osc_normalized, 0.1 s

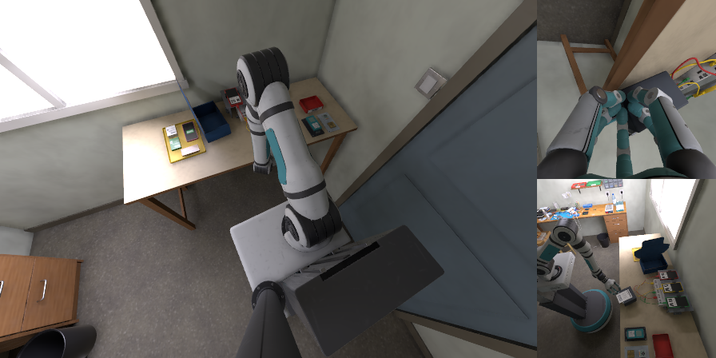R 518 -126 883, 58 -50 -64, 49 -41 77, 12, tips 0 -16 146, 15 -5 147, 7 7 143, -15 8 145, -16 -6 147. Base. Camera -4 159 1696, 42 -21 -89, -44 -90 0

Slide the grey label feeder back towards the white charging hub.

[0.041, -0.002, 0.001, 0.001, -0.005, -0.038, 0.78, 0.000, 0.000, 0.000, 0.000, 0.000, 0.000, 0.004, 0.008, 0.003, 0.000, 0.000, 0.000, 0.000, 0.000, 0.000, 0.000, 0.000, 0.000]
